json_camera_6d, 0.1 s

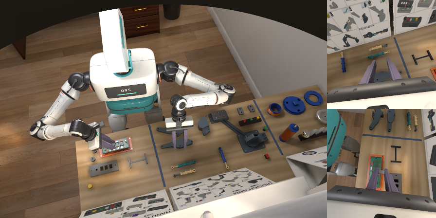R -267 188 1289, 42 41 81, 17 84 -51, 21. L 83 187 1251, 6 84 53, -99 10 -4, 40. Base. Camera 2062, -2 -51 -86
{"right": {"position": [-0.267, 0.188, 1.289], "rotation": [0.890, -0.353, -0.290, 0.168, 0.843, -0.512], "gripper": 0.021}, "left": {"position": [0.083, 0.187, 1.251], "rotation": [0.091, 0.528, -0.845, -0.994, 0.101, -0.043], "gripper": 0.040}, "base": [0.000, 0.000, 0.000]}

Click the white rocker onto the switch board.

{"right": {"position": [-0.258, 0.176, 1.322], "rotation": [0.873, -0.411, -0.264, 0.243, 0.834, -0.496], "gripper": 0.000}, "left": {"position": [0.129, 0.190, 1.248], "rotation": [0.232, 0.496, -0.837, -0.962, 0.244, -0.122], "gripper": 0.040}, "base": [0.000, 0.000, 0.000]}
